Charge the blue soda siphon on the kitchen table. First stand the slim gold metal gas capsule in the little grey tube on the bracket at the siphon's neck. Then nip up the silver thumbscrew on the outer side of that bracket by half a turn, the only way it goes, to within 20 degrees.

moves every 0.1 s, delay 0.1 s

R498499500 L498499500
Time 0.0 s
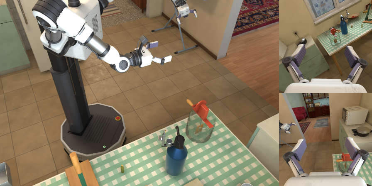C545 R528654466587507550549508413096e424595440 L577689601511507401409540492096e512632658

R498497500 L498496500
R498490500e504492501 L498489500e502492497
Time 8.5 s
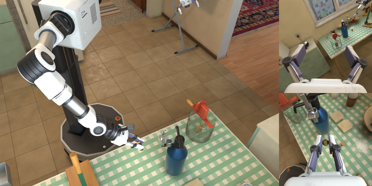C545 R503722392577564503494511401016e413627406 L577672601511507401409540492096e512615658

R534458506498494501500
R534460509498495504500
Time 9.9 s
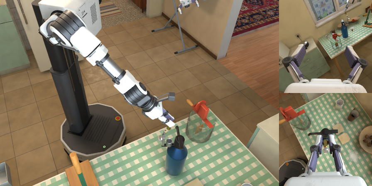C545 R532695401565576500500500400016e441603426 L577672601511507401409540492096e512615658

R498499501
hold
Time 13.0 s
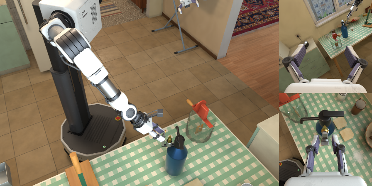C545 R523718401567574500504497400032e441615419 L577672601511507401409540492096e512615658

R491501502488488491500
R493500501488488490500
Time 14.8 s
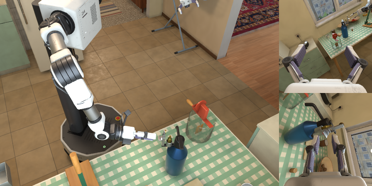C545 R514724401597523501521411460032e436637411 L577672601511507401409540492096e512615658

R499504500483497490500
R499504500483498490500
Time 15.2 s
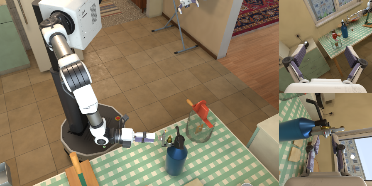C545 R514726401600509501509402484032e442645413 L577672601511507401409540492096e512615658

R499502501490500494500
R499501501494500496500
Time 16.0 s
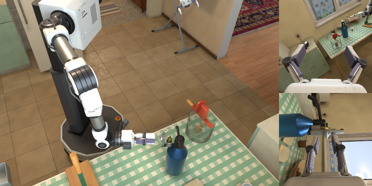C545 R515727401600500501500400500032e447651416 L577672601511507401409540492096e512615658

R513498500500501500486
R511498500
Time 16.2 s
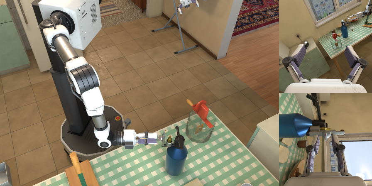C545 R518727401600500500500400500032e448651416 L577672601511507401409540492096e512615658

R507499500
hold
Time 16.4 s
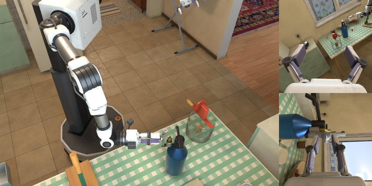C545 R520727401600500500500400500028e450651418 L577672601511507401409540492096e512615658

hold
hold
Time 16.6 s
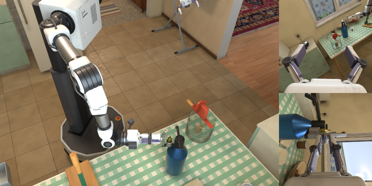C545 R521727401600500500500400500018e450651418 L577672601511507401409540492096e512615658

R499498501500500500482
hold
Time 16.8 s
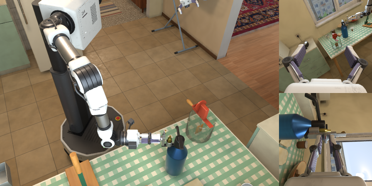C545 R521727401600500500500400500015e450651418 L577672601511507401409540492096e512615658

hold
hold
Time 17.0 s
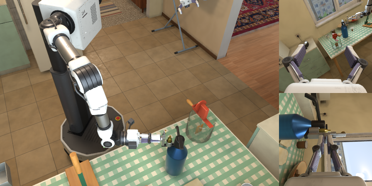C545 R521727401600500499500400499007e450651418 L577672601511507401409540492096e512615658

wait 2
R499499500511500500500
R499499500524500500500
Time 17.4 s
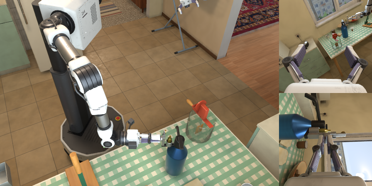C545 R521727401600500499500400499007e450651418 L577672601511507401409540492096e512615658

R499499501535500500500
R499499501543500500500
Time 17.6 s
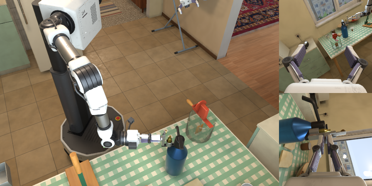C545 R521727401600500500500401483007e450651418 L577672601511507401409540492096e512615658

R499499500548500500500
R499499500551500500500
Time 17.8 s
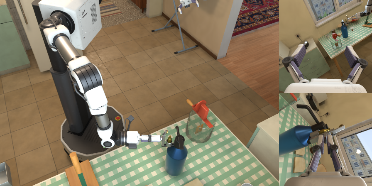C545 R521727401600501500500411454007e450651418 L577672601511507401409540492096e512615658

R499499500552500500500
R499499500552500499500
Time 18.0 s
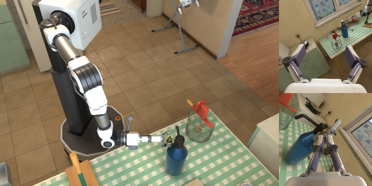C545 R521727401600501500500434425007e450651418 L577672601511507401409540492096e512615658

R499499500551500499500
R499498500552501499500
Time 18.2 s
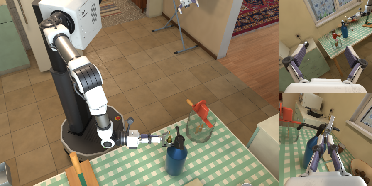C545 R521727401600501500500467406007e450651418 L577672601511507401409540492096e512615658

R499498500553501499500
R499498500552501499500
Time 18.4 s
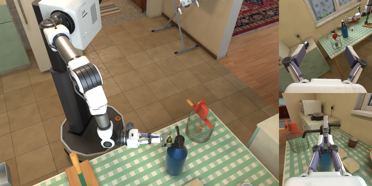C545 R521727401600501500500505400007e450651418 L577672601511507401409540492096e512615658

R499498500551501499500
R499498500551501499500
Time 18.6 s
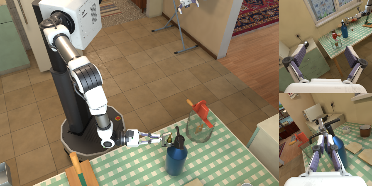C545 R521727401600501500500542409007e450651418 L577672601511507401409540492096e512615658

R499499500549501499500
R499499500545501499500
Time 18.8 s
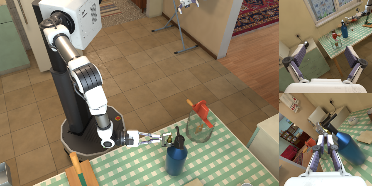C545 R521727401600501501499579438007e450651418 L577672601511507401409540492096e512615658

R499499500537501499500
R499499499529501500500
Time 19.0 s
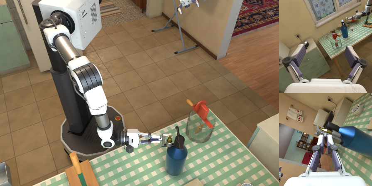C545 R521727401600501501500594466007e450651418 L577672601511507401409540492096e512615658

R499499499520501500500
R499499499513501500500
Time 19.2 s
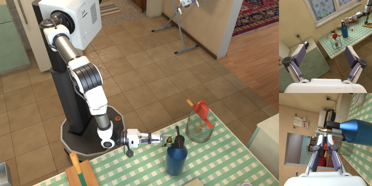C545 R521727401600501501500598480007e450651418 L577672601511507401409540492096e512615658

R499499500506501500500
R499499500502501500500
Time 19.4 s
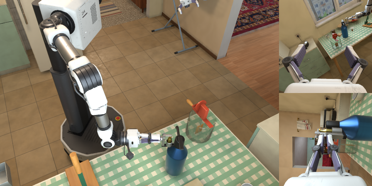C545 R521727401600500501500600490007e450651418 L577672601511507401409540492096e512615658

hold
hold
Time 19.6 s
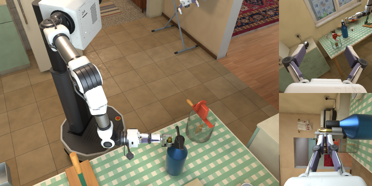C545 R521727401600500501500600492007e450651418 L577672601511507401409540492096e512615658

R499499500500501500517
hold
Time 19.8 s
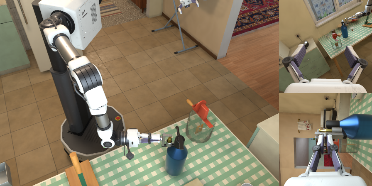C545 R521727401600501501500600492007e450651418 L577672601511507401409540492096e512615658

hold
hold
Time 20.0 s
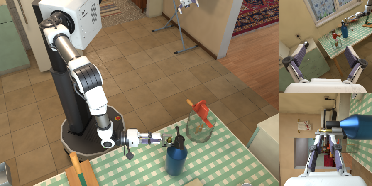C545 R521727401600501500499600492025e450651418 L577672601511507401409540492096e512615658

R493498500500500500507
R483497500500500501500
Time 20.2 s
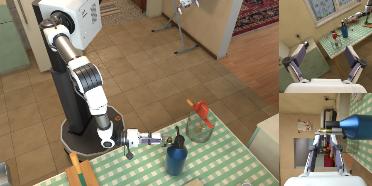C545 R521727401600501500499600492024e450651418 L577672601511507401409540492096e512615658

R474493499500500506516
R469488499500500512500
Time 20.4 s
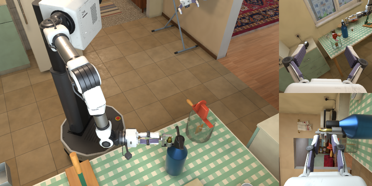C545 R518726401600501500499600492031e448650416 L578672601511507401409540492096e512615658

R469482499500500517507
R471478500500500519500
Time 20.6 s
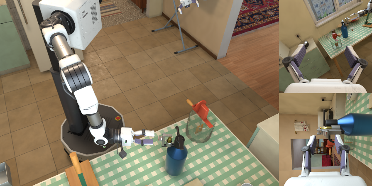C545 R512724401600509499491599492048e439643412 L577672601511507401409540492096e512615658

R477478502500499517500
R484482502501498512500
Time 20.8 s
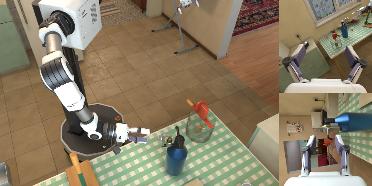C545 R506720400597523498477597492050e423635407 L577672601511507401409540492096e512615658

R492489501501499507500
R497495500500499504500
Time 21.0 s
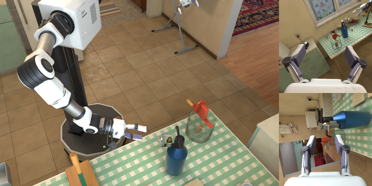C545 R502716401595532499468595493050e409632404 L577671601511507401409540492096e512615658

hold
hold
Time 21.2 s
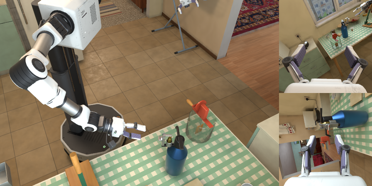C545 R502715401594535500466594493050e405632404 L577672601511507401409540492096e512615658

hold
hold
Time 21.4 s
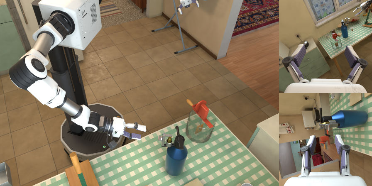C545 R502715401594535500465593492050e405632404 L578672601511507401409540492096e512615658

hold
R498498501
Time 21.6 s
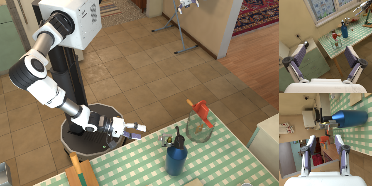C545 R502715401594535500465593492050e405632404 L577672601511507401409540492096e512615658

R498498501
hold
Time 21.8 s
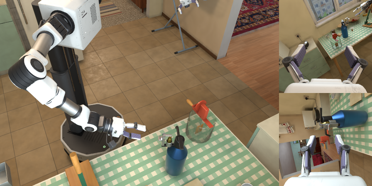C545 R502715401594535500465593492050e404632404 L577672601511507401409540492096e512615658

hold
hold
